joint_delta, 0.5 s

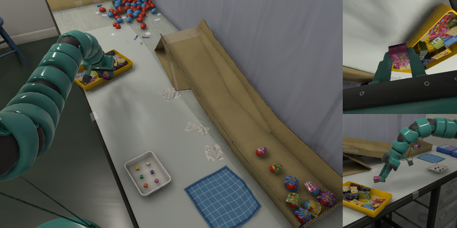R joints -17 15 -28 9 -37 -22 0, 492 411 79, 26 39 -88, -85 53 -1, 31. Torso joints 731. Camera 349 -479 732, 31 62 -72, 89 -45 -1

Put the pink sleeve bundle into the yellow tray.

R351572563429643546625492
